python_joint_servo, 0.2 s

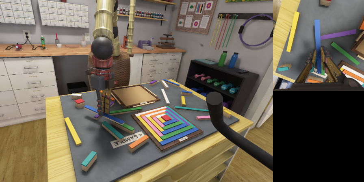R joints 13 36 26 72 -1 44 -54, 695 -158 942, 1 -1 -100, -66 75 -2, 18. Torso joints 306. Base. Camera 1253 -233 1322, -83 34 -44, 34 94 9
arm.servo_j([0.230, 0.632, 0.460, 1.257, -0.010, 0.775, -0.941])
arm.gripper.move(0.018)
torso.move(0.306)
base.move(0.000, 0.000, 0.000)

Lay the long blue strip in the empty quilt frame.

arm.servo_j([0.155, 0.539, 0.510, 1.367, -0.016, 0.713, -1.087])
arm.gripper.move(0.012)
